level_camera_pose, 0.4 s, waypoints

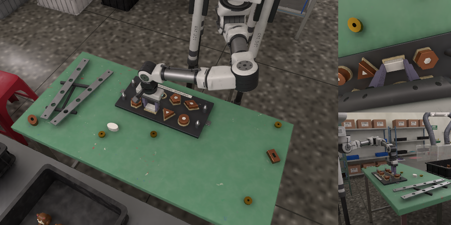R -78 985 738, 0 100 0, -91 0 42, 47. Base. Camera 1023, 0 81 58, 100 0 0
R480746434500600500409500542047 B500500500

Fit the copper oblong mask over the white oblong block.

R481745434500600500409500542058
